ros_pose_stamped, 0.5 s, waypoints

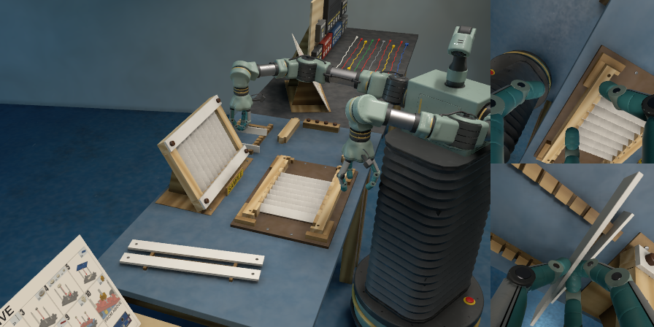R 453 -657 914, -2 -2 -100, 82 57 -3, 0, tips 0 -10 147, 5 5 146, -6 5 146. L 586 42 1031, 0 0 -100, 100 -4 0, 68, tips 0 42 147, 37 -21 146, -36 -21 146. Base. Camera 1714 896 1886, -55 -67 -50, -77 64 0
right_pose: {position: {x: 0.4531, y: -0.6570, z: 0.9136}, orientation: {x: -0.463, y: -0.886, z: 0.015, w: 0.004}}
right_gripper: {position: 0.0004}
right_thumb: {thumb_x: 0.0000, thumb_y: -0.0102, thumb_z: 0.1466}
right_index: {index_x: 0.0047, index_y: 0.0050, index_z: 0.1457}
right_middle: {middle_x: -0.0058, middle_y: 0.0049, middle_z: 0.1455}
left_pose: {position: {x: 0.5862, y: 0.0420, z: 1.0308}, orientation: {x: 0.720, y: 0.694, z: 0.000, w: 0.001}}
left_gripper: {position: 0.0683}
left_thumb: {thumb_x: 0.0000, thumb_y: 0.0420, thumb_z: 0.1467}
left_index: {index_x: 0.0368, index_y: -0.0213, index_z: 0.1463}
left_middle: {middle_x: -0.0362, middle_y: -0.0210, middle_z: 0.1461}
base: {forward: 0.0000, left: 0.0000, turn_left: 0.000}

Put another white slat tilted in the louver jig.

right_pose: {position: {x: 0.3535, y: -0.6054, z: 0.9153}, orientation: {x: -0.177, y: -0.980, z: 0.092, w: 0.010}}
right_gripper: {position: 0.0192}
right_thumb: {thumb_x: 0.0000, thumb_y: 0.0117, thumb_z: 0.1336}
right_index: {index_x: -0.0181, index_y: -0.0102, index_z: 0.1258}
right_middle: {middle_x: 0.0180, middle_y: -0.0103, middle_z: 0.1257}
left_pose: {position: {x: 0.5859, y: 0.0418, z: 1.0308}, orientation: {x: 0.720, y: 0.694, z: 0.000, w: 0.002}}
left_thumb: {thumb_x: 0.0000, thumb_y: 0.0415, thumb_z: 0.1466}
left_index: {index_x: 0.0372, index_y: -0.0212, index_z: 0.1464}
left_middle: {middle_x: -0.0360, middle_y: -0.0210, middle_z: 0.1462}
base: {forward: 0.0000, left: 0.0000, turn_left: 0.001}
